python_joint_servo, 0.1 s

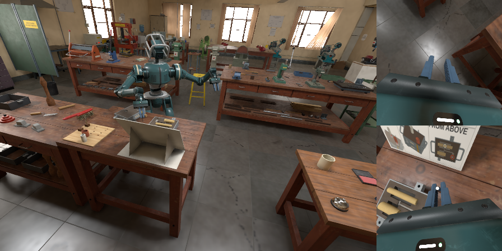R joints 64 38 -49 81 -138 75 34, 675 -285 141, 66 -4 -75, -6 -100 0, 9. L joints -3 64 40 108 -111 95 2, 411 534 196, 57 3 -82, 3 -100 -1, 27. Torso joints 378. Base. Camera 1880 -437 788, -78 36 -52, 38 92 6
right.servo_j([1.125, 0.667, -0.855, 1.414, -2.404, 1.306, 0.594])
right.gripper.move(0.009)
left.servo_j([-0.053, 1.122, 0.693, 1.886, -1.939, 1.665, 0.036])
left.gripper.move(0.027)
torso.move(0.378)
base.move(0.000, 0.000, 0.000)

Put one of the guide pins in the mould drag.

right.servo_j([1.167, 0.557, -0.888, 1.343, -2.411, 1.293, 0.561])
right.gripper.move(0.006)
left.servo_j([-0.053, 1.121, 0.694, 1.886, -1.938, 1.665, 0.035])
